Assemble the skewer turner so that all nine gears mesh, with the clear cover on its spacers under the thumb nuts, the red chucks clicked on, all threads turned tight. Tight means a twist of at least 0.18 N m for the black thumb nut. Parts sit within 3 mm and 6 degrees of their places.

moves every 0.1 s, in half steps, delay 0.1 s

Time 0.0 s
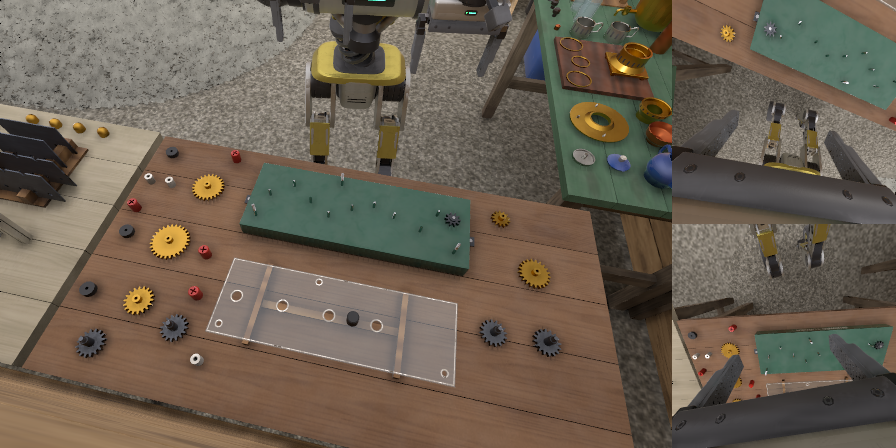C559 R489599409500600500600500496110e424558438 L550603393500600500400500504110e612567424

hold
B505500500
B517500500
B532500500
B545500500
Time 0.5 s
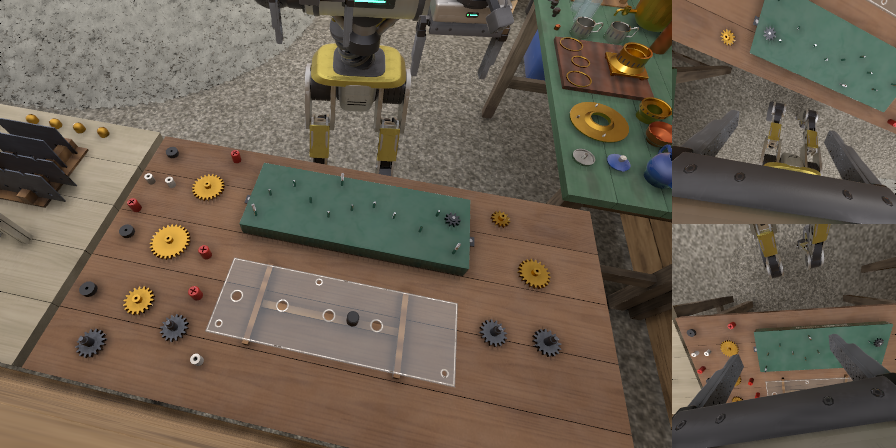C559 R489599405500600500600500496110e424558435 L550602389500600500400500504110e612567421

B552500500
B553500500
B549500500
B539500499
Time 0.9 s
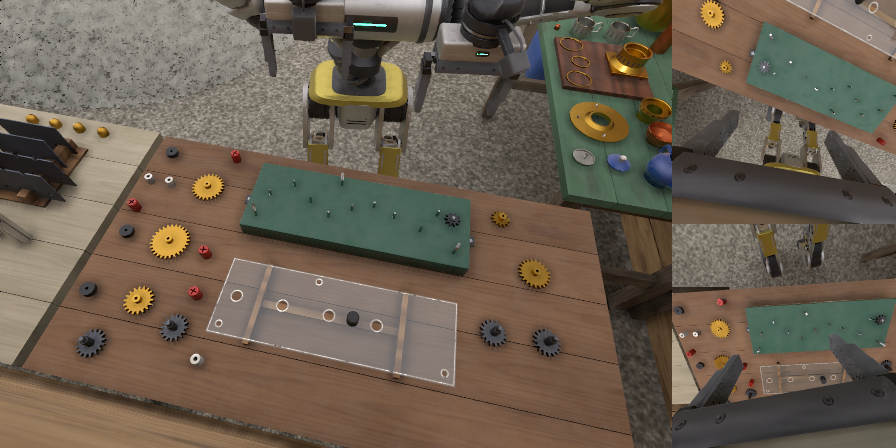C559 R488599382500600500600500496110e423558413 L549603365500600500400500504110e611567399

B525500499
B510500500
hold
hold
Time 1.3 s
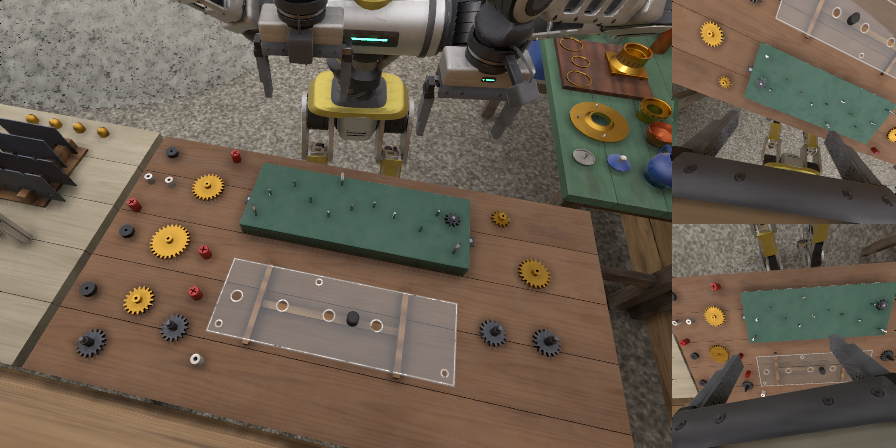C559 R488599372500600500600500496110e423558401 L548603356500600500400500504110e610567386

hold
hold
hold
hold
R484508503502508499460 L512512501503492501460
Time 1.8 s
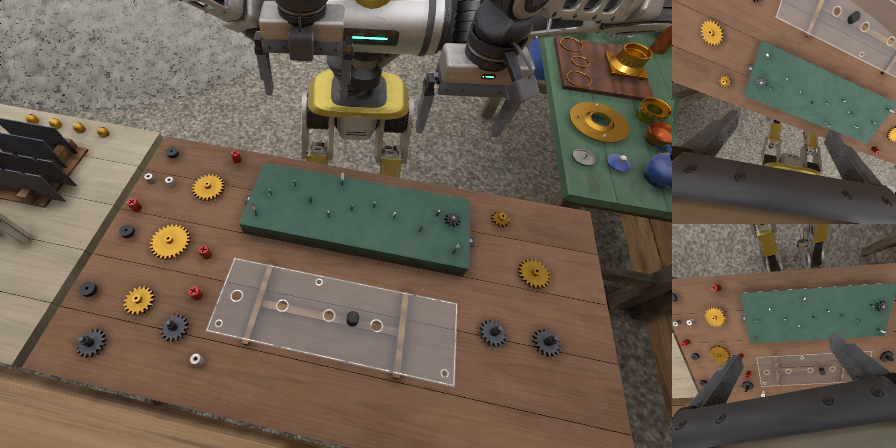C559 R488599373500600500600500496110e423558401 L548603356500600500400500504110e610567387

R461520507504518500460 L527528505506480499460
R432538510508530498460 L546552509512464501460
R405552514512542497464e423548543 L564572509514450502500
R391558518513548496500e416560556 L573582509518444505460
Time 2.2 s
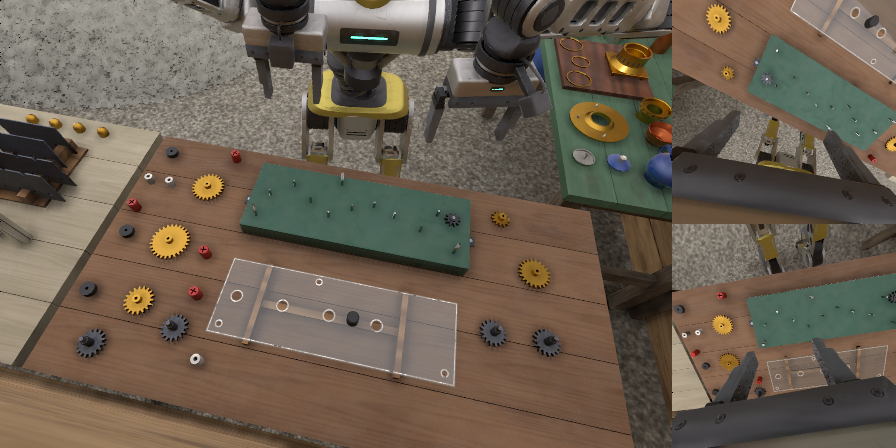C559 R479604374501600503598500483065e415563404 L554609357499600505401500488092e616571389

R388560520513550496500e418574561 L574584511519442507464
R388564520513550496500e426582568 L574586511517440507500
R389564518513550494500e436588575 L574586511516440510500
R391564517512550492500e448594576 L573586509514442511500
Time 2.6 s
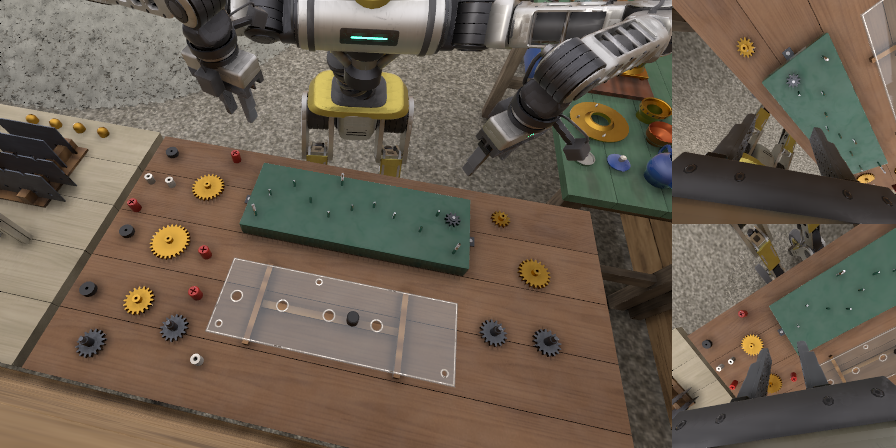C559 R455618378508599512585499447034e397579418 L570628360489598516416500446070e631583397

R391566517510550493500e460596579 L572588508512444512500
R390568515509550491500e473592579 L570588507510444513500
R391566514508550489500 L567588506509446514500
R391568514506550490500 L560586505507450514500
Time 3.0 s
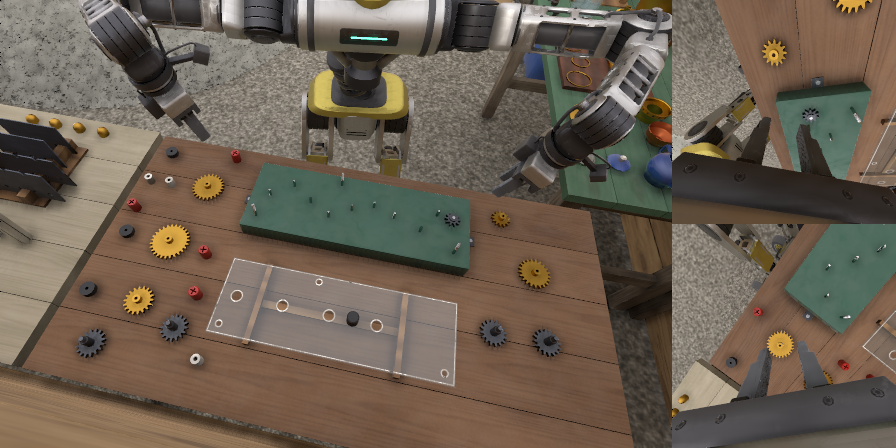C559 R431632382521597514558499419034e388600436 L586648362472595517448500415034e642597412

R392572511506550490500 L552578502505458511500
R392574511506548488500 L536558501501472506500
R394576510504546489500e507524548 L518538500500486504500
R404578508500542491500e506512537 L504516500
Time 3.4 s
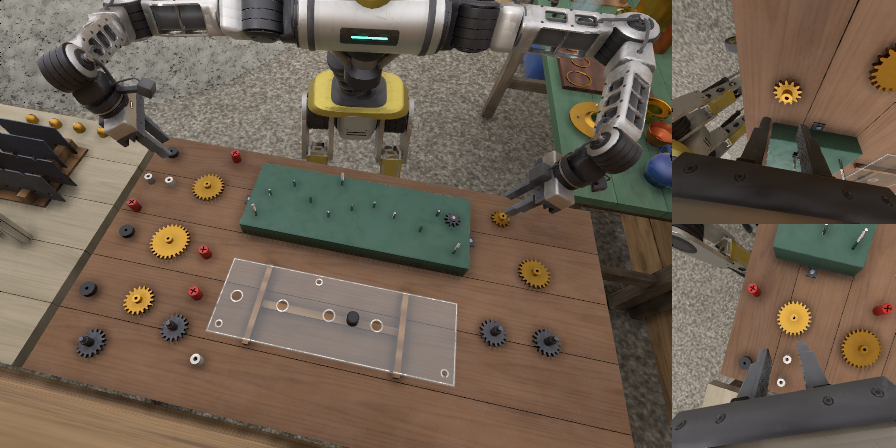C559 R407648385535593509524500403034e388615450 L598664362460591510477500403034e646605424

R420574505499536494500e505508524 L502504499
R447558501500522496500e503504512
R473538499499510498500e501504502
R488518499498504501500
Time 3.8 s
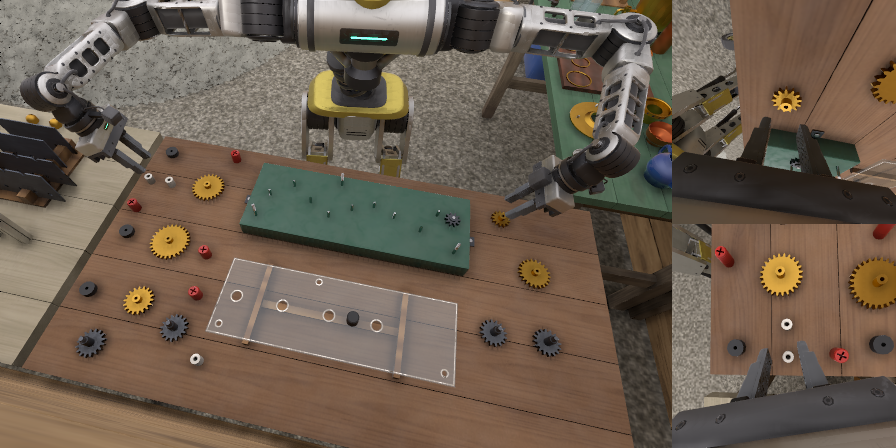C559 R391664387543590500498501400034e389617456 L598666362458590509479500402034e646606424

hold
hold
hold
R499516498 L499516503
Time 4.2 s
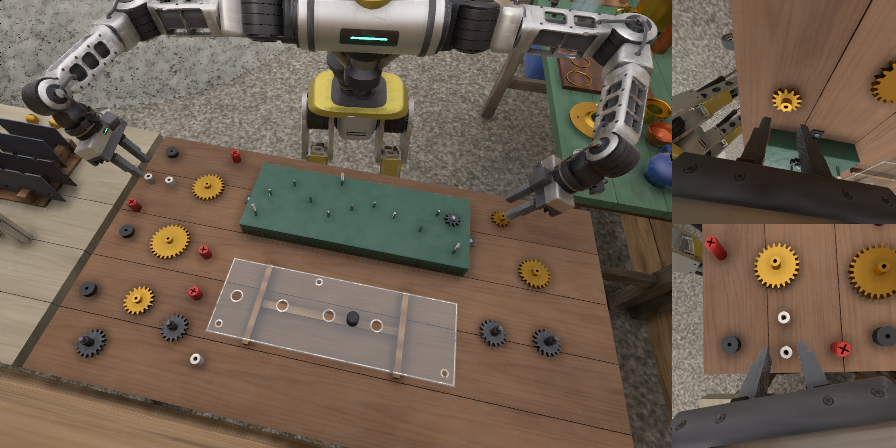C559 R389666387542591498496500400034e389617456 L598666362458591509478500402034e646606424

R500532500 L499530503502500499500
R500536500 L500536500
R500536500e497488495 L500536500
R500526500 L500526500
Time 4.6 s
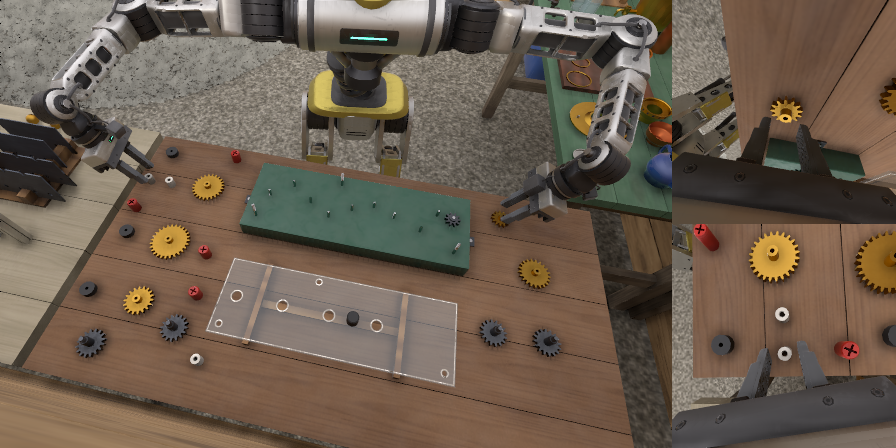C559 R389673387542591498496500400034e389617456 L598673363459591510478501402034e646606423

R500516500 L500516500
hold
R500502500500500500466 L500502500499500498466
hold
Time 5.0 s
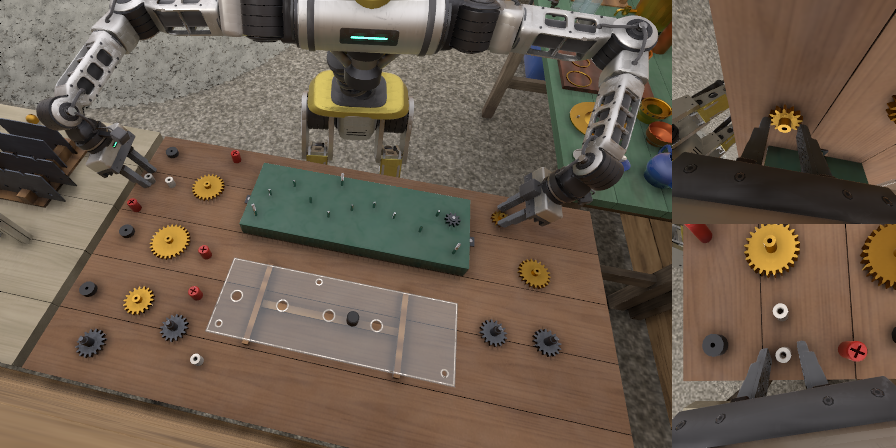C559 R389676387542591498496500400031e389615455 L598676363459591510478501402034e646606422

hold
hold
R500496500 L500496500
R503482501 L498480501
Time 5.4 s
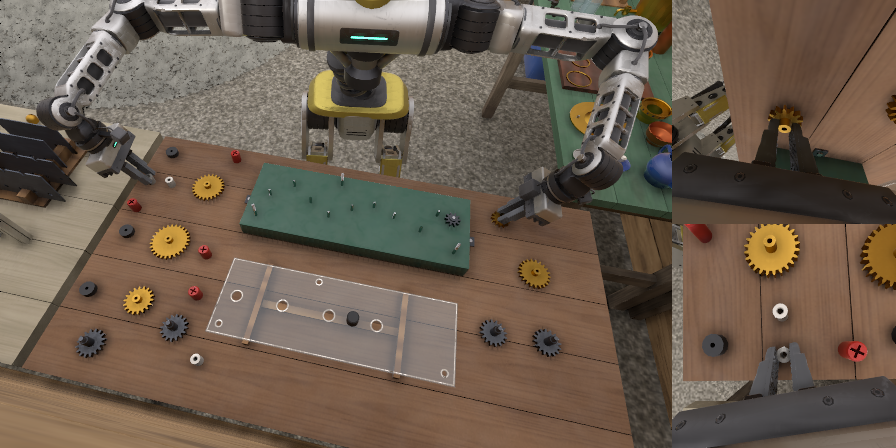C559 R389676387542591498496500400016e389615455 L598676363459591509478501402015e646606422

R513464500 L488460499500498500500
R551452496500494500500 L455442495500494500500
R592448494502488499500 L418432490500490500500
R616454491502484499500e500502496 L393438489500488500500e484470452
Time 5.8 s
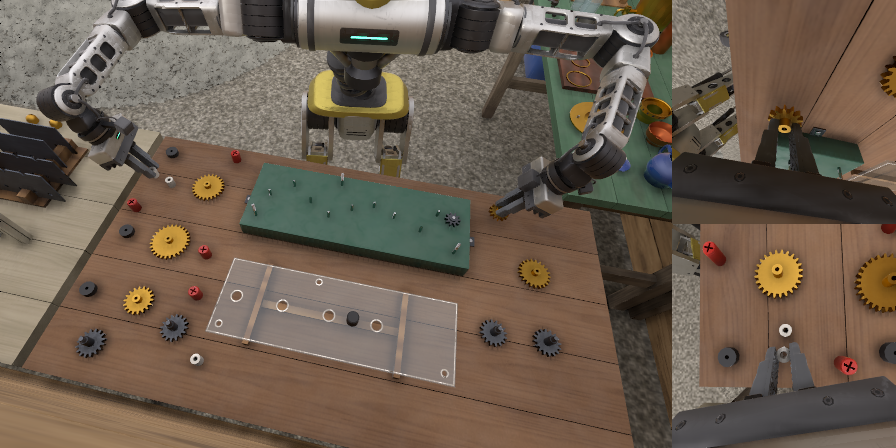C559 R397668386542591499499500400016e389615457 L591666362459591508482500402015e646605422

R625464492500484500500 L379452489501486502500e479464437
R629470492499484498500 L380470486499486503500e471464430
R633474490499482498500 L391488490499488503500e464468429
R633478490499482498500 L423504492501492502500
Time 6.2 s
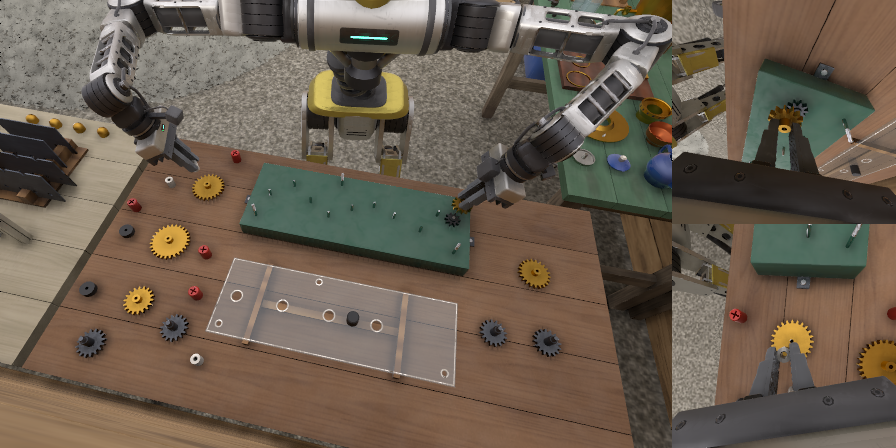C559 R425660385541591505512500401016e389614454 L566657359459591504491500400015e641598409

R633480490501484497500 L460516495500494500500
R635482491501484497500 L486514498
R635484491499484498500
R634486489499484498500e526436379
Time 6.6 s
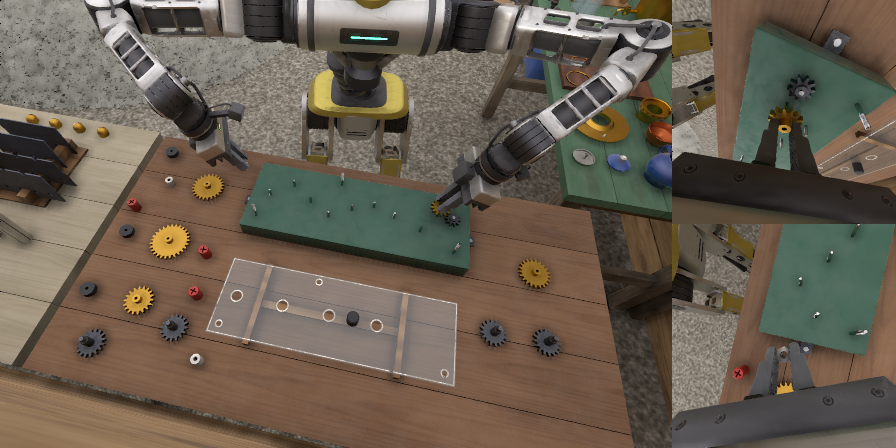C559 R454656383540591511525501403016e388605437 L557659359459591502495500400015e636595400

R634488489499482498500e545430370
R634490489499482498500
R633492490501484497500
R625496489501486497500
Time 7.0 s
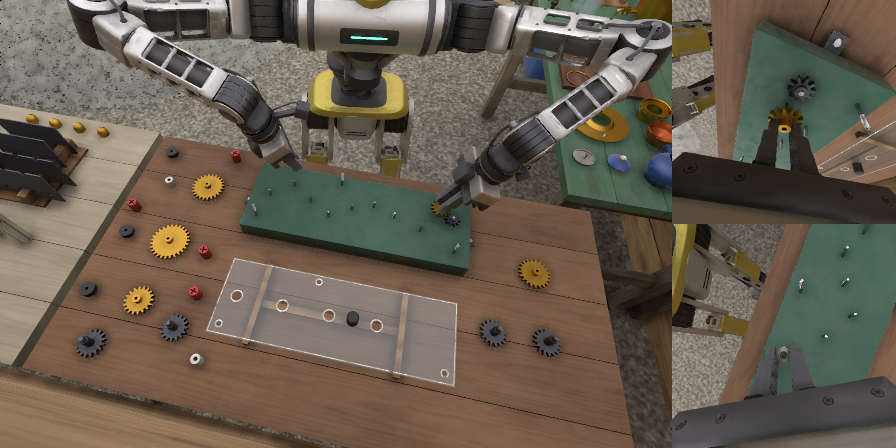C559 R483653381538591516538501407016e397591408 L558659359459591502495500400015e636595400

R613500491499486498500e592472405
R583506494499490498500e571484435
R550508494499494498500e545496463
R522506494
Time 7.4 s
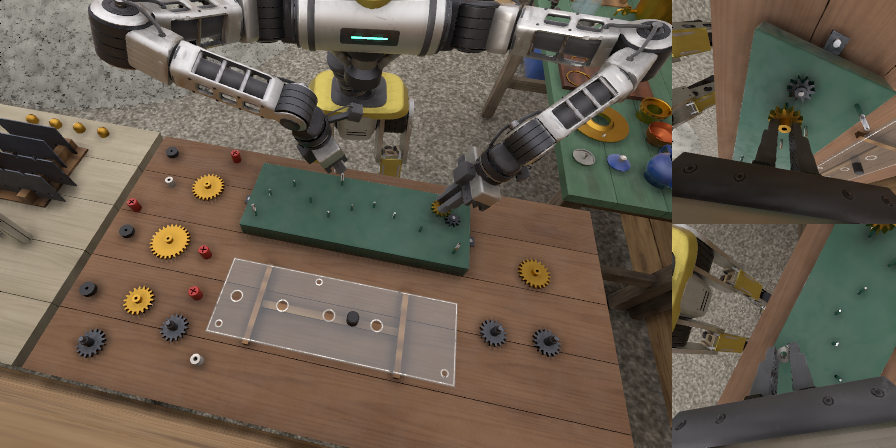C559 R505654380537591520546501411016e416585388 L558659359458591502495500400015e636595400

hold
R502500499
hold
hold
R498502501 L500506500
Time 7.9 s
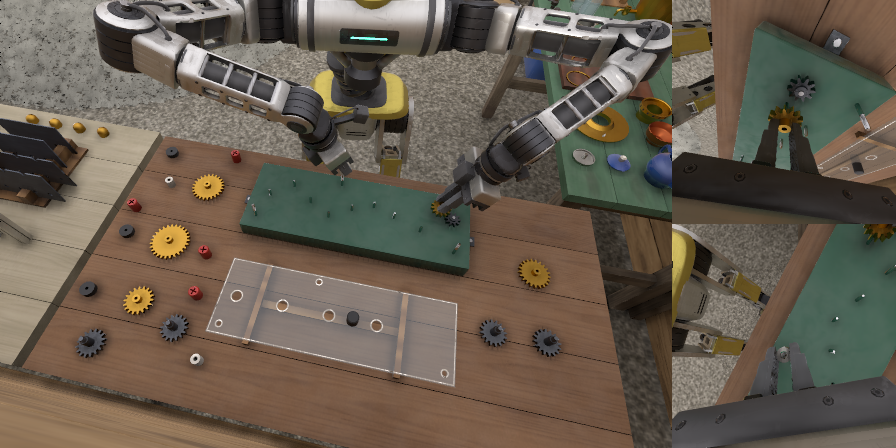C559 R506654379537591520547500412016e419585386 L558659359458591502495500400015e637596401

R498504501499500498500 L498514501501502502500
R498514501 L498520501
R500524500 L500524500
R500534500 L500522500
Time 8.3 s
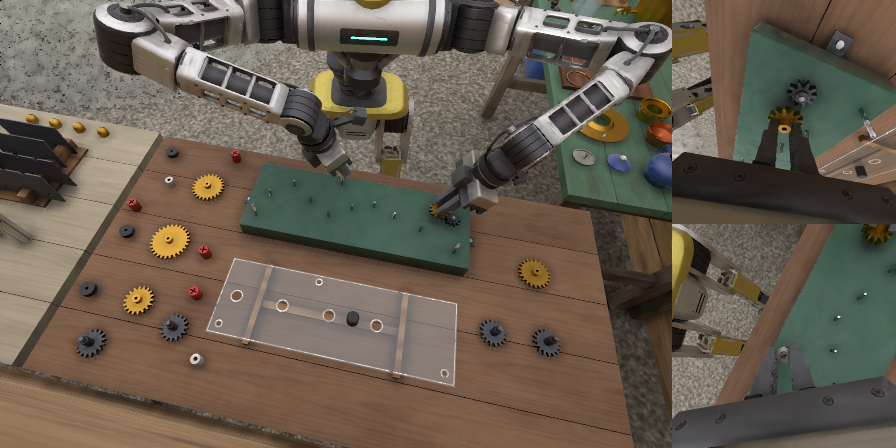C559 R506656379538591520547500411016e418586386 L557663359458591503494501400015e636597400

R500540500 L500518500
R500540500 L500510500
R500534500
R500520500 L500500500
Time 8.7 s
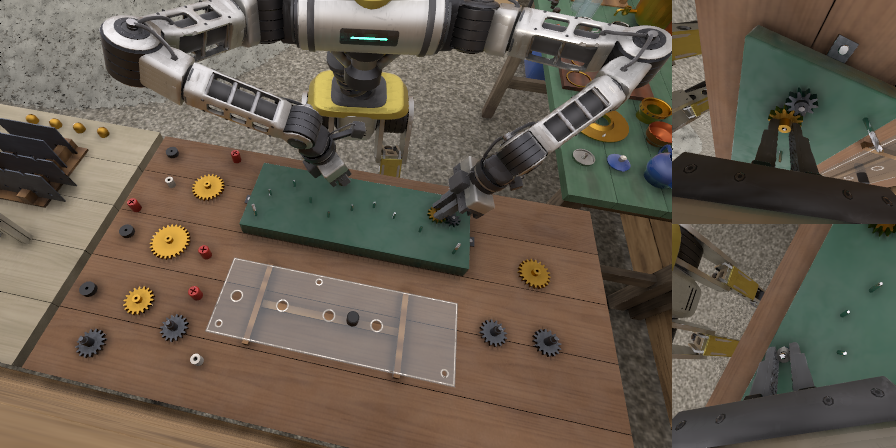C559 R506665379538590520547500412016e419590384 L557666359458591503494501400015e636598399

hold
hold
R500502500500500500512 L500500500500500500511
hold
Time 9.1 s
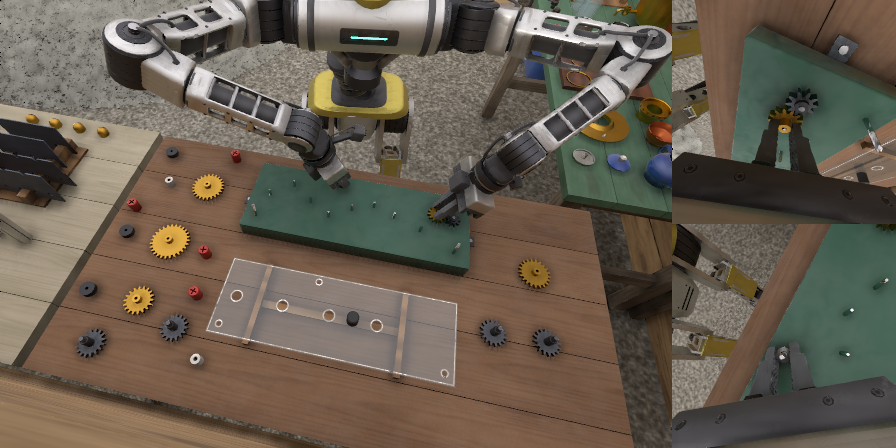C559 R506666379538590520547500412019e419591383 L557666359458591503494500400015e636598399

hold
hold
R500490500 L502492499
R500472500 L503474496500498500500
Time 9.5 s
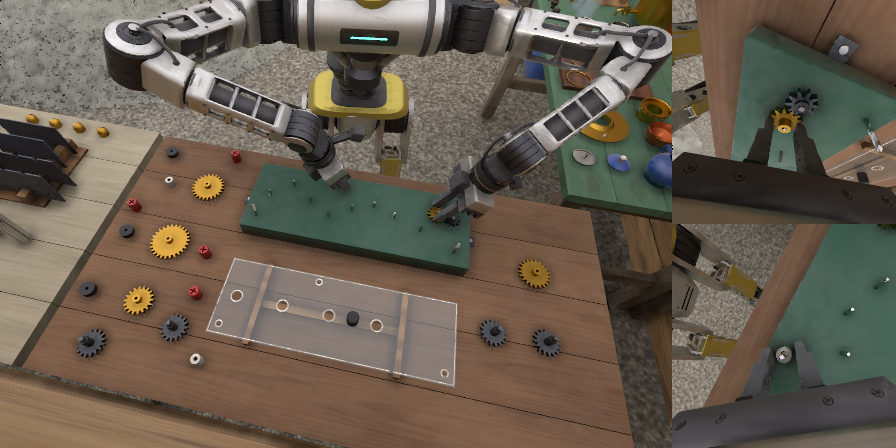C559 R506666379538590520547500412028e419591383 L557666359458591503494501400026e636598399

R487454495500502500500e483476519 L515462475500490500500
R464436486500506500500e463474538 L539458442500478500500
R435442475500510500506e443486556 L557464415500468500508
R405466468501516502500e430504571 L566478402500464500500
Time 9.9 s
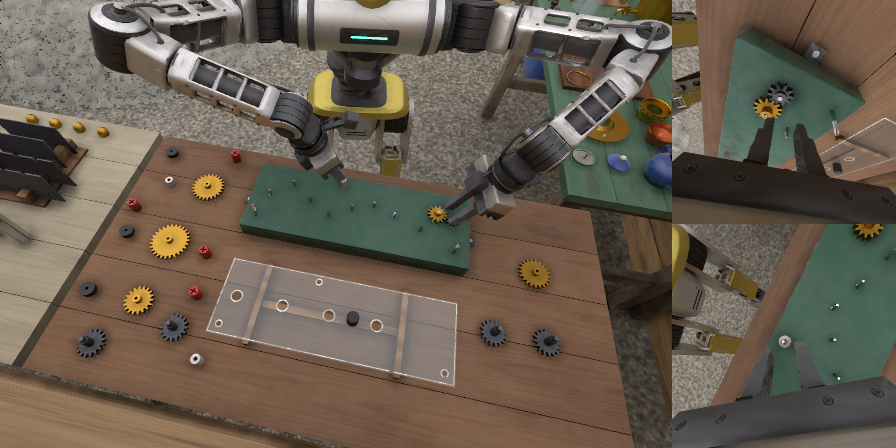C559 R501655377539590518544499410030e415587388 L563658350458591498506500400029e637596401

R388486460501518502500e427518579 L569488394500462500500
R383494458500518500500e438526578 L571496393500460500500
R383500458500518500500e448528573 L574502394499460498500
R383504458501518502500e461528563 L574506394499460498500
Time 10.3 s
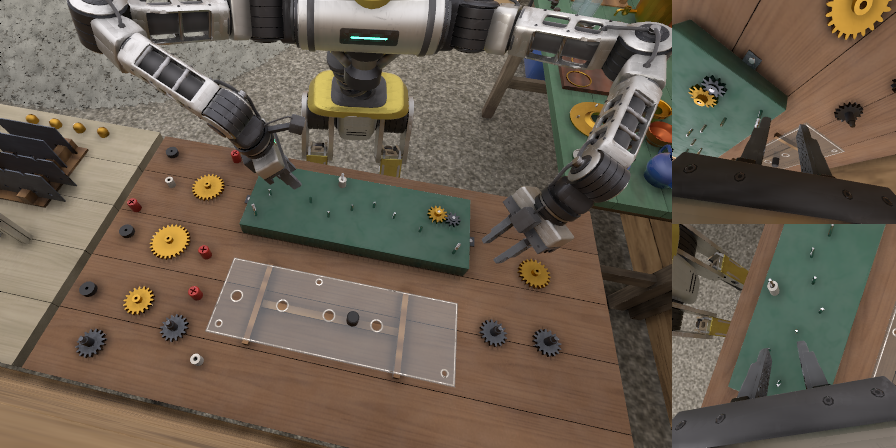C559 R476651369541590513531499405034e400590405 L579655327460590486535501406034e635596398

R382508457501518502500e473522550 L573512392499460498500
R382512457501518502500 L574518394500460500500
R382514457501518502500 L570524400497462499500
R383516458501518502500 L563534410497466499500
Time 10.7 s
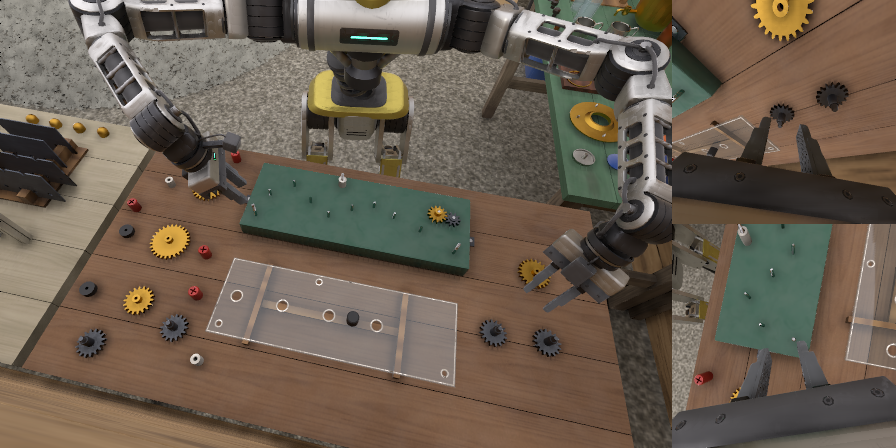C559 R450653359542590507517500402034e393596417 L596658303466591475561501421034e628597389

R385520458500520500500 L547536431499474498500
R385526458500518500500 L525536459499484498500
R391534461499516503500 L509526482
R403540464499516503500e506504480 L504512494
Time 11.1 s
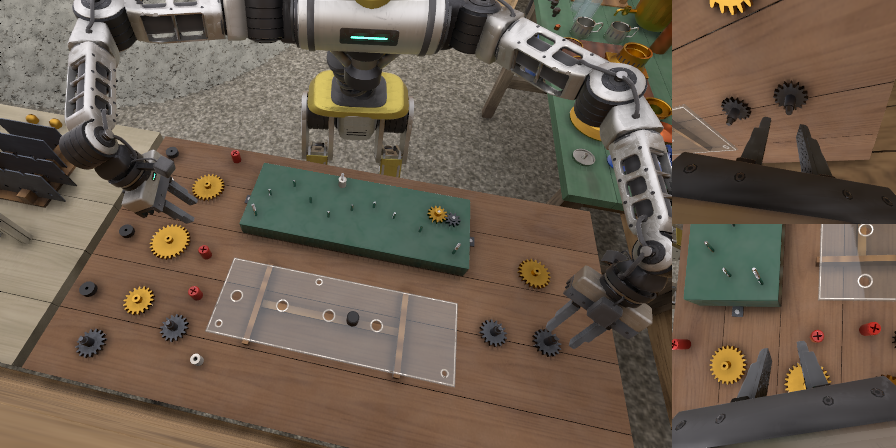C559 R424658350543590502504500400034e391600421 L604665291471591469574501432034e619603379

R426540471499512503500e508500479
R456536483499506503500
R483526493
R496512497500502500500
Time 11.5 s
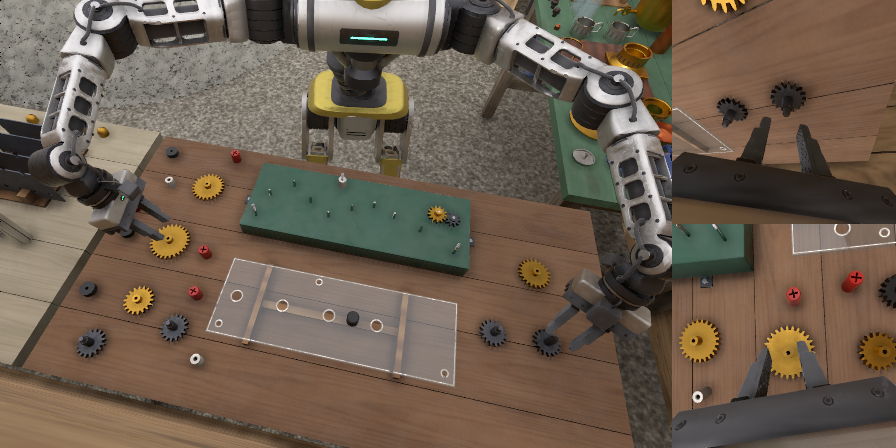C559 R411666345543590498496500400034e392601417 L604666290471591469574500432034e618604379

hold
hold
R500514500501500502500 L501516502
R500530500 L502532504500498500500
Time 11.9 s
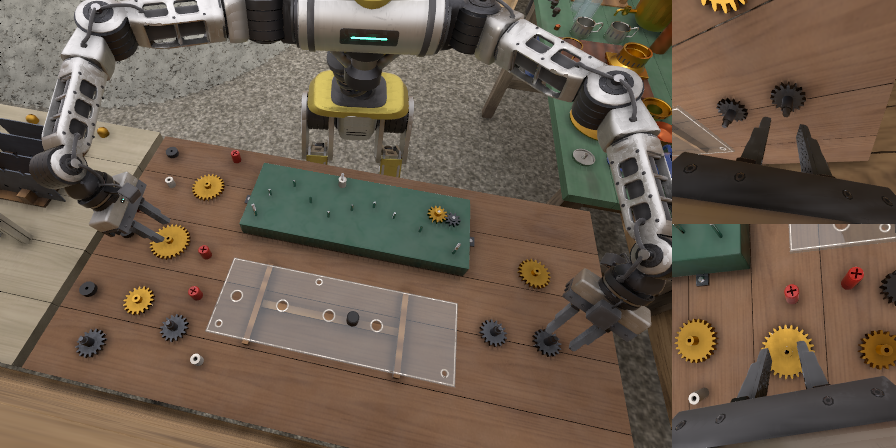C559 R411667345543590498495500400034e392601416 L604666290471590469574500432034e618604379

R502538499 L503540501
R500534500 L500538500
R500526500 L500528500
R500516500 L500516500
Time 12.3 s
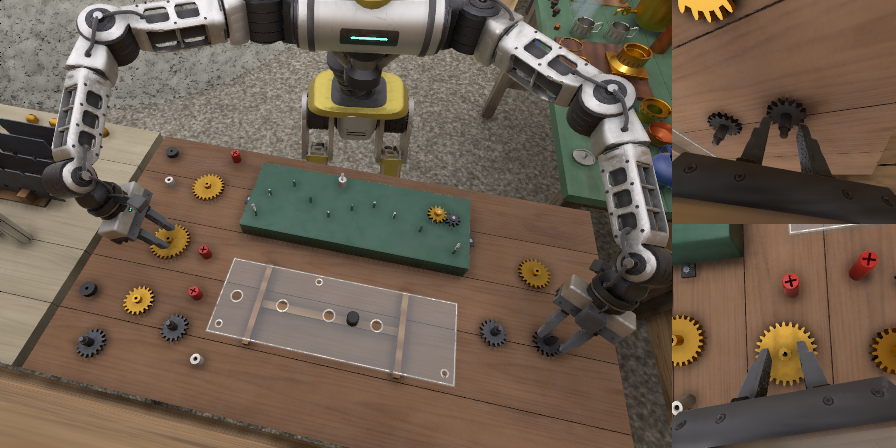C559 R411675345542591499496500400034e393603415 L605674291471591469574500433034e618608378

hold
R500502500498500501466 L500502500500500500466
R500500500
hold
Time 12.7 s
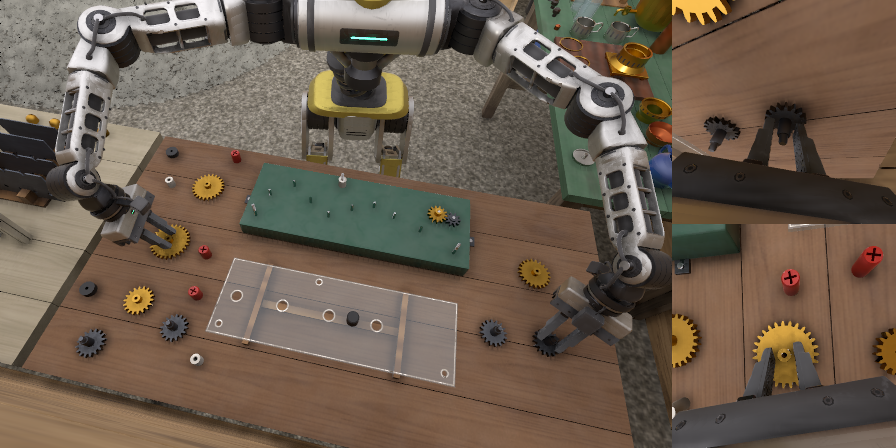C559 R411676345542591498496500400015e393604414 L605676291471591469574500433015e618609378

hold
R500496500
R500480500
R507458501
R531430501500498500500
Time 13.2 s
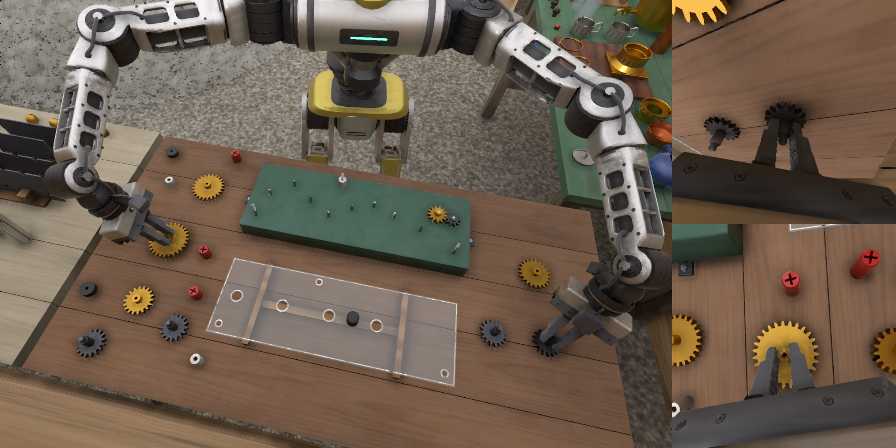C559 R411673345542591498495500400015e393603415 L605676291472591469574500433015e618609378

R560412500500496500500
R589418502500494500500e503474496
R610438503502494499500e508474485
R623456501502492499500e514474473
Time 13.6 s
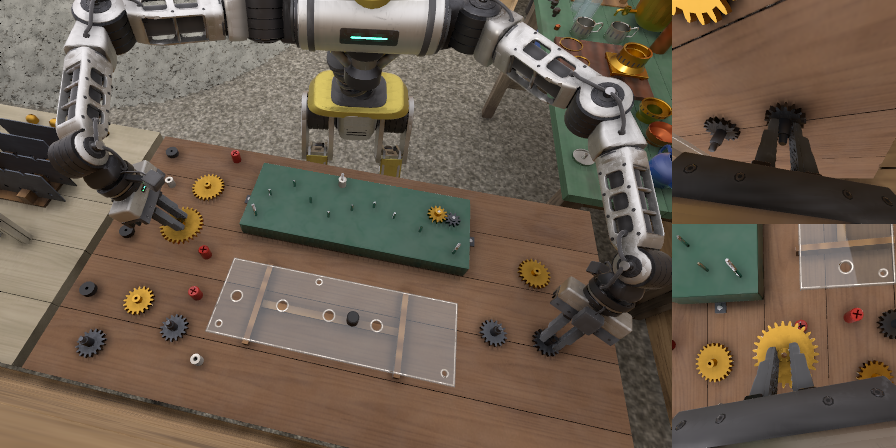C559 R426657345541591500499500400015e392599417 L605676291471591469574500433015e618609378

R628468503499492498500e519476465
R630476502499492498500e526472457
R630482502500494500500
R630488502500494500500
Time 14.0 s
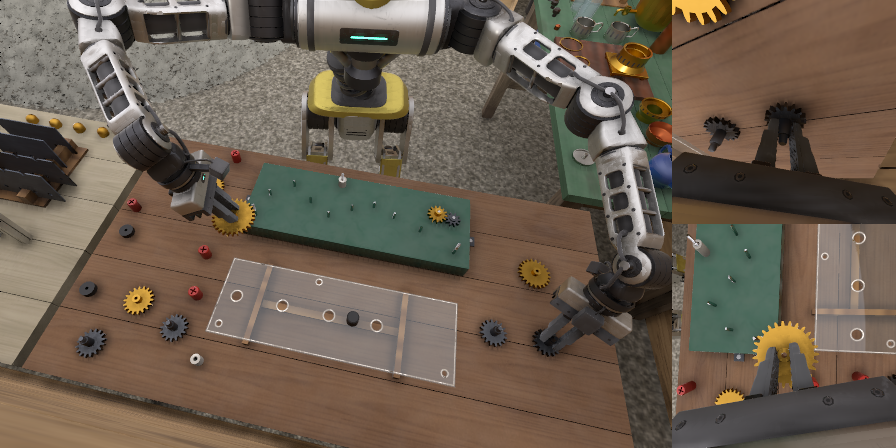C559 R455651346541591502505500400015e397593409 L605676291472591468574500433015e618609378

R630492502499492498500
R630496502499492498500e559478432
R632500503499492498500e569476432
R631504502499492498500e578482432
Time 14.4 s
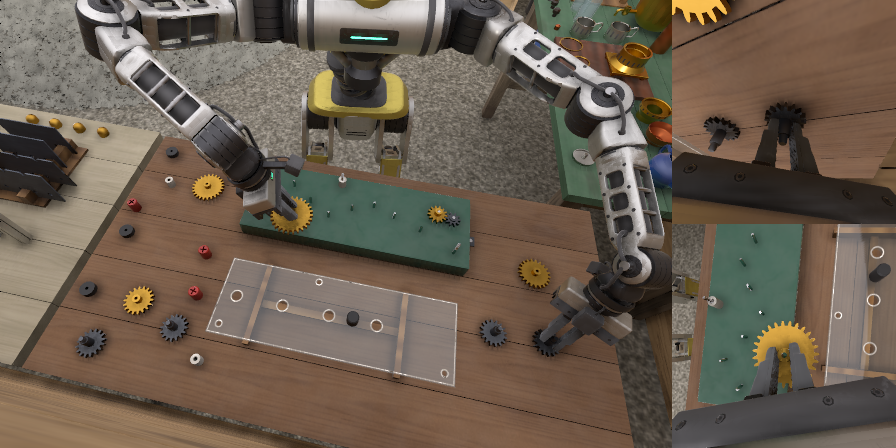C559 R484650347541591505511500401015e407588395 L605676291472591469574500433015e618609378

R631506500499494498500e588488434
R631508500499494498500e594494437
R631510502500492500500e601500443
R631514502499492498500e609504450
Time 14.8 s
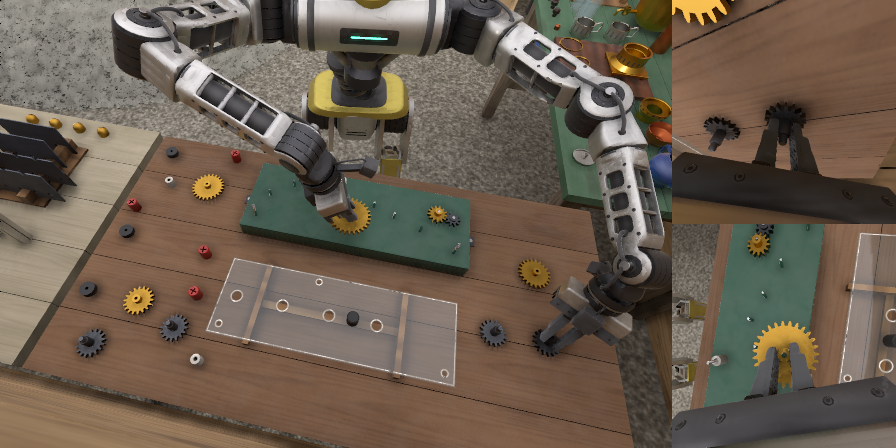C559 R513652348541591507516501401015e427585381 L605676291472591469574500433015e618609378

R629518501499494498500e612510460
R620520501499494498500e607520469
R606522500499494498500e598526478
R574522498e570518489
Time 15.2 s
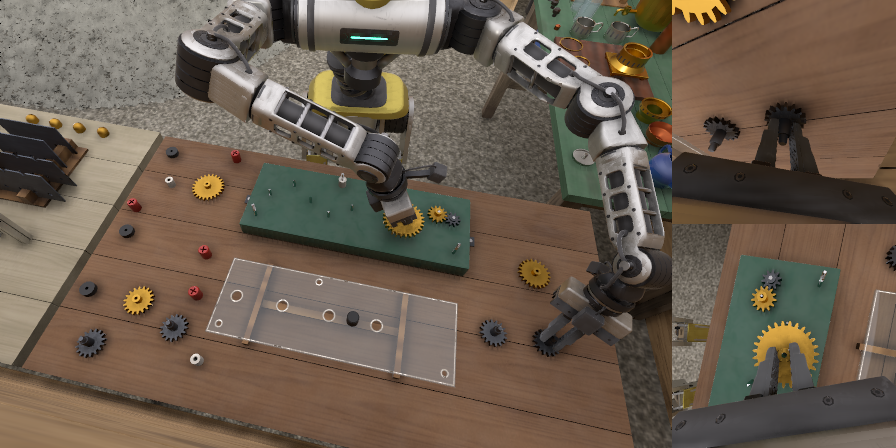C559 R540656349540591510522501402015e451587371 L605676291471591468574500433015e618609378

R540518496499498498500
R516510497
hold
hold
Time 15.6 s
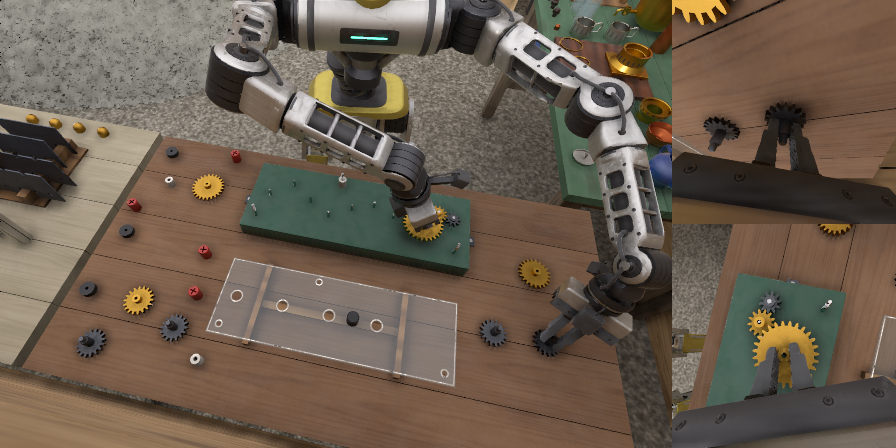C559 R549659349541591510523500403015e462590370 L605676291472591469574500433015e618609378

hold
R499498498500502500500
R499500498
R499506498497502499500
R499512498
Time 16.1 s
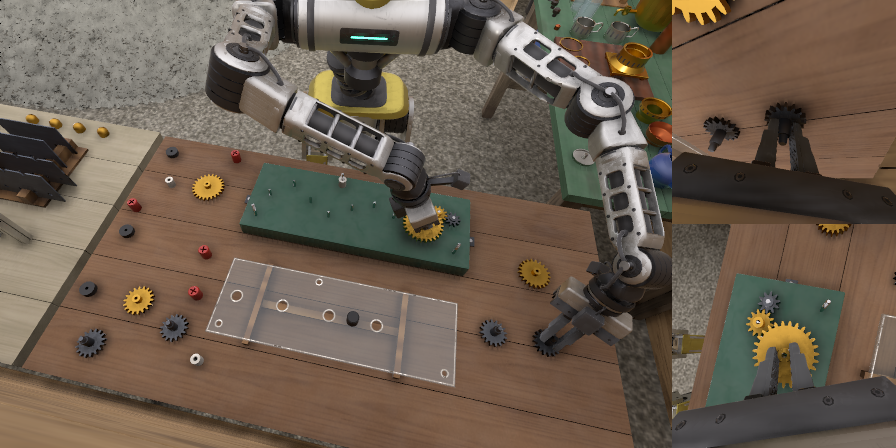C559 R548660348541591509522500402015e462590370 L605676291472591468574500433015e618609378

R500518500500500500500
R500520500
R499522498
R499518498
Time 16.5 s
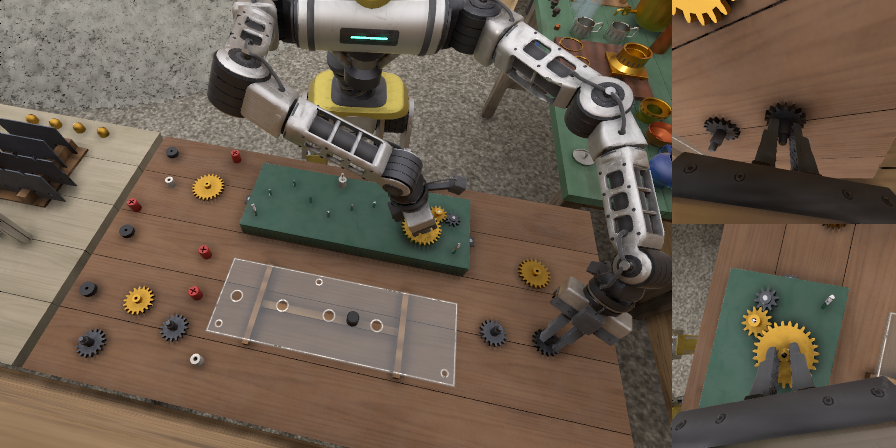C559 R548664348541591509522500402015e462592369 L605676291471591469574500433015e618609378

R499510498
hold
hold
R502502499500500500511
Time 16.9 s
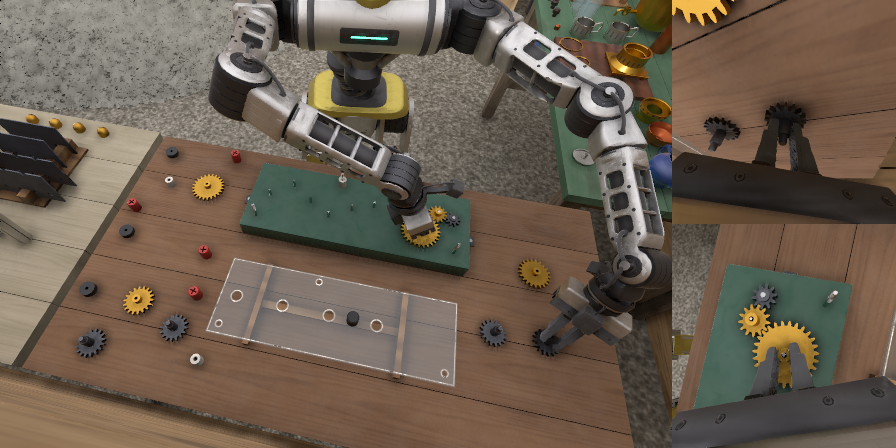C559 R548666348541591509522500402015e462594369 L605676291471591469574500433015e618609378

hold
R500502500
hold
R498490501 L498490501
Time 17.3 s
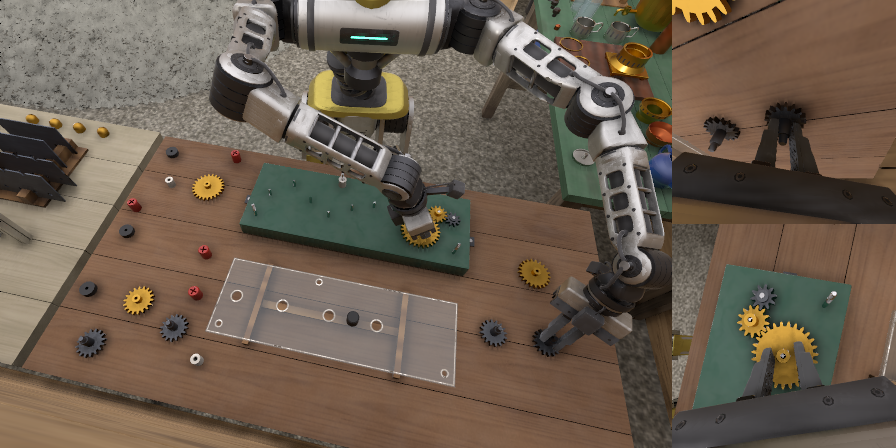C559 R549666348541591509522500402026e463594369 L605676291471591469574500433015e618609378

R496474500 L497472504500502500500
R472462493500506500500 L480450518500510500500
R432460483500514500500 L450436544500522500500e533450528
R400466477500518500508 L427434566500532500500e539446539
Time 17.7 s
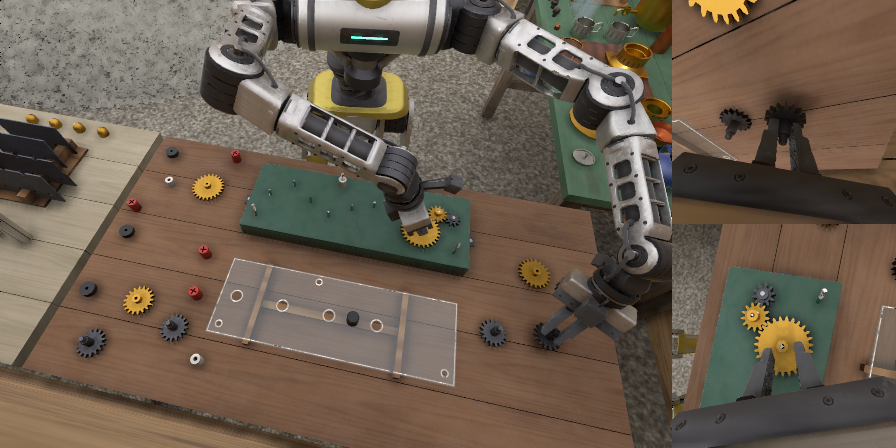C559 R544660347541591508519500402026e459591370 L601668294470591470570500429015e620605380

R386476470500522500500 L412442580500538500500
R383484469500522500500 L406452587502540499500
R382488470500522500500e409488537 L404458588503542501500
R379494469500522500500e415492540 L403464590501544502500
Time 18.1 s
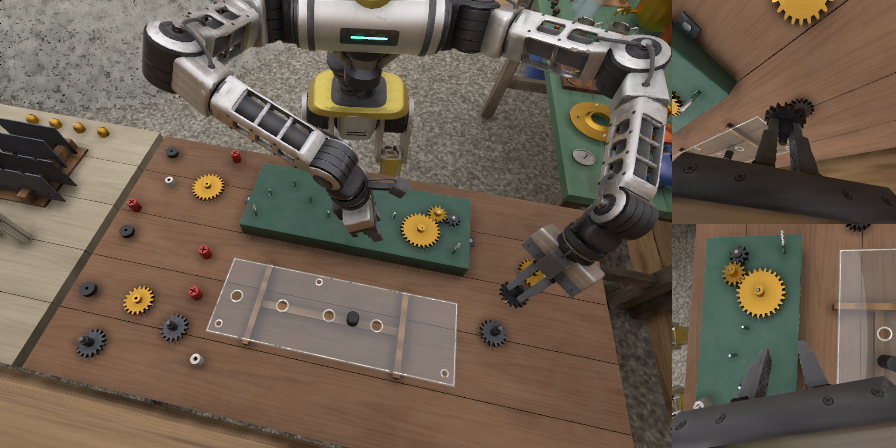C559 R519655340542591500502499400034e438586375 L582656311463591480547500412015e627595388

R381494468500522500500 L402470591501544502500
R379496469503522501500 L400476592500544500500
R379500469503524501500 L400482592502544499500
R379500469500524500500 L400488592503546501500e482482484
